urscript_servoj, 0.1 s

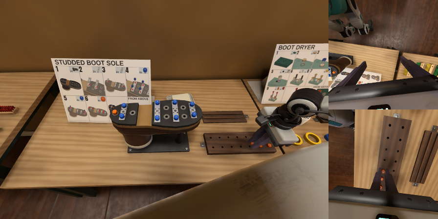R joints 84 102 -114 124 -107 65 -48, 254 -449 773, 0 0 -100, 96 -29 1, 13. L joints -9 119 25 109 122 -93 28, 366 380 1088, 0 0 -100, 0 100 0, 128. Torso joints 343. Base. Head -18 52. Camera 142 -23 1305, 59 -19 -79, -31 -95 0
servoj([1.4719, 1.7838, -1.9969, 2.1717, -1.8733, 1.1310, -0.8292]) # right
rq_move(228) # right
servoj([-0.1655, 2.0811, 0.4366, 1.8957, 2.1239, -1.6205, 0.4960]) # left
rq_move(0) # left
set_torso([0.343])
set_base([0.000, 0.000, 0.0000])
set_head([-0.3147, 0.9073])

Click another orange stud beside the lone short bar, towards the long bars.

servoj([1.5068, 1.8226, -1.8738, 2.2424, -1.7957, 1.2772, -0.8288]) # right
rq_move(254) # right
set_base([0.000, 0.000, -0.0001])
set_head([-0.3136, 0.9066])
